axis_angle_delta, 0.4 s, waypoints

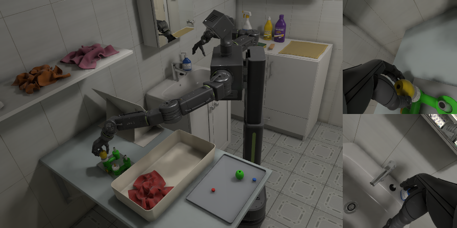R 273 -536 207, 0 0 -100, 90 -43 0, 81, tips 13 -10 103, 18 89 104, 3 90 105, -11 90 102, -24 88 86. L 673 476 95, 0 0 -100, -95 -30 0, 32, tips 13 -16 105, 21 -60 105, 5 -61 105, -8 -36 47, -18 -35 43. Base. Camera 2 1476 1038, 22 -80 -55, -98 -19 -11

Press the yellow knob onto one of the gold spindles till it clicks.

right position: 0.0 -0.1 0.0
left position: -0.1 -0.1 -1.0; rotation: 0.23 0.96 -0.14 0.1; gripper: 1.7; thumb: 0.2 -2.9 -0.9; index: -0.2 1.4 -0.3; middle: 0.0 1.4 -0.5; ring: 0.0 0.0 0.0; little: 0.0 0.0 0.0
base: 0.0 0.0 0.0
